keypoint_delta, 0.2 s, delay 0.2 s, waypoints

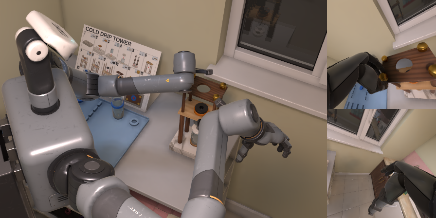R 284 919 733, 0 100 0, 92 0 40, 96, tips 17 -13 122, 29 106 123, 6 107 125, -18 107 121. L 120 1153 1239, 0 100 0, -1 0 -100, 27, tips 17 -25 123, 25 -69 124, 6 -69 124, -13 -40 67. Base. Camera 2315, 2 72 69, 100 -3 0

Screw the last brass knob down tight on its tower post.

R501500500 L500501501499500507501500492t500497500i500503500m500504500r500500499 B500500500
